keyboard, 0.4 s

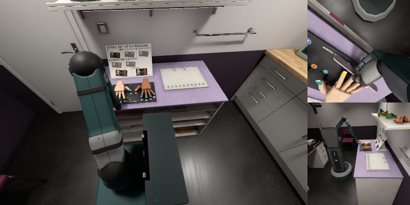R -271 731 600, -9 35 93, -16 92 -36, 12, tips 14 32 123, 20 59 125, 3 60 125. Base. Head -95 52. Camera 781, 0 78 62, 100 0 0

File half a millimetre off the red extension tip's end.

> d6 f1 w1 e1 x12
